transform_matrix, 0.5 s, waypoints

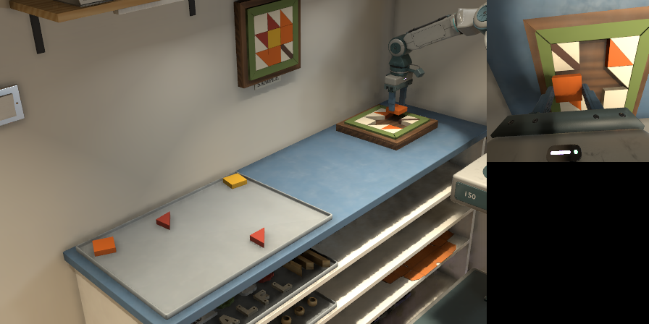R -177 -552 76, 0 0 -100, 100 1 0, 55. Base. Camera 1655 634 918, -60 -67 -44, -73 68 -5
matrix: -0.005 1.000 0.003 -0.177 1.000 0.005 -0.002 -0.552 -0.002 0.003 -1.000 0.076; gripper: 0.055
base: 0.000 0.000 0.000

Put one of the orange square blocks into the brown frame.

matrix: 0.004 1.000 -0.003 -0.173 1.000 -0.004 0.005 -0.551 0.005 -0.003 -1.000 0.064; gripper: 0.051
